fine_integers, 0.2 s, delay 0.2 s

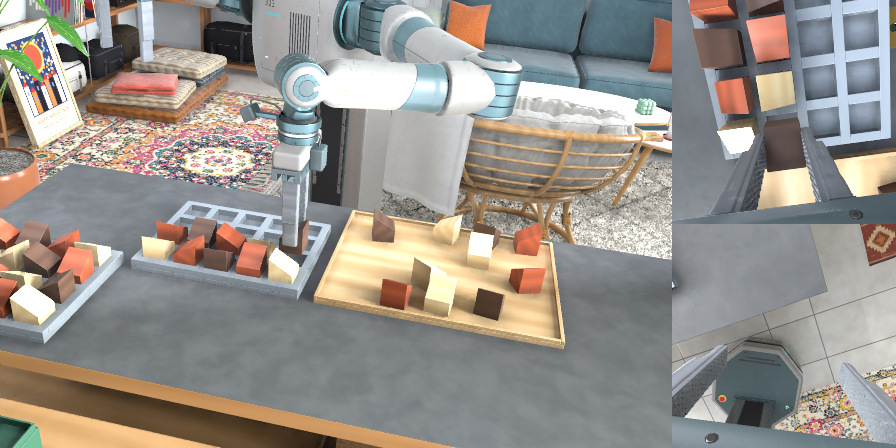R 514 -93 257, 0 0 -100, 0 -100 0, 128. L 585 454 73, 0 0 -100, -89 -46 0, 39. Base. Camera 1329 1114 620, -70 -54 -47, -64 77 7
51383,-9288,25695,31399,-7,-35,12800,58487,45426,7301,-26800,16351,21,3883,0,0,0

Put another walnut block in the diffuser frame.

51390,-9283,25690,31400,-6,-37,12800,58540,45406,4287,-26790,16345,-13,2686,1,-16,-4
